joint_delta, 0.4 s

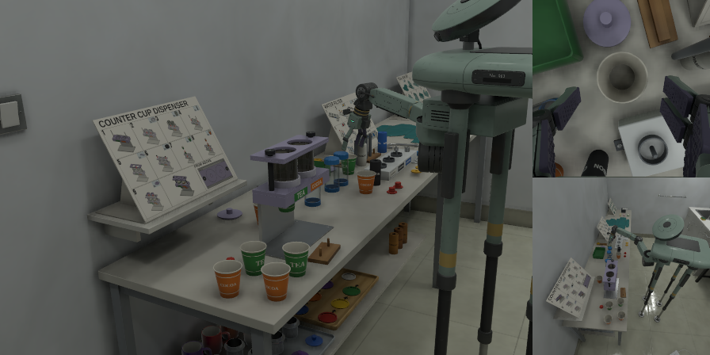R joints 64 92 -77 60 -93 85 -4, 837 -370 129, 31 0 -95, -1 -100 0, 90. Torso joints 608. Base. Camera -552 1386 682, 71 -64 -29, -68 -73 -4

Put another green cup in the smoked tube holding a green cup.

R492494495487493487494500 B500500500
